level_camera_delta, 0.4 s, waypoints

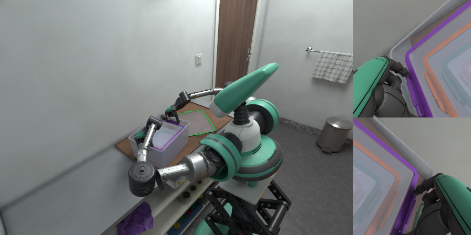R -72 716 1088, 2 100 4, -84 0 54, 54, tips 12 0 125, 14 94 126, 6 45 63, -10 43 56, -22 42 51. L -222 720 852, -1 100 -2, 85 0 -53, 54, tips 13 0 125, 13 -94 126, 7 -45 63, -10 -43 55, -22 -41 50. Base. Camera 866, -3 54 84, 100 6 0

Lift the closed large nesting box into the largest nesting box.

R500497499500499500485t501510501i502487501m500500500r500500500l500500500 L502497501500500500485t504489501i501510501m500500500r500501500l500500500 B500500500
